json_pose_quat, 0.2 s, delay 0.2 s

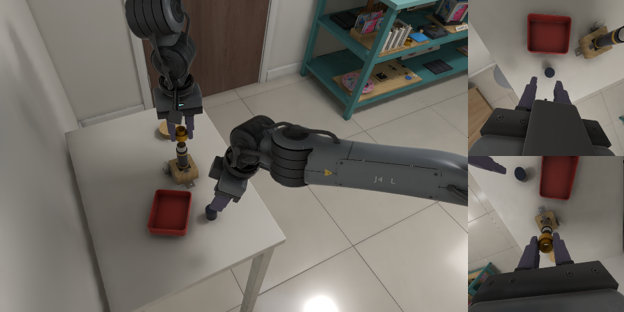R 392 22 158, 0 0 -100, 99 14 0, 29. L 315 172 107, 27 -8 -96, -29 -96 0, 36. Base. Camera 365 566 726, -12 -63 -77, -99 12 6
{"right": {"position": [0.392, 0.022, 0.158], "rotation": [0.000, -0.654, -0.756, -0.002], "gripper": 0.029}, "left": {"position": [0.315, 0.172, 0.107], "rotation": [0.020, 0.979, -0.146, 0.140], "gripper": 0.036}, "base": [0.000, 0.000, 0.000]}

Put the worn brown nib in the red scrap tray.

{"right": {"position": [0.395, -0.038, 0.190], "rotation": [-0.011, -0.769, -0.637, -0.054], "gripper": 0.000}, "left": {"position": [0.332, 0.129, 0.140], "rotation": [0.029, 0.971, -0.190, 0.143]}}
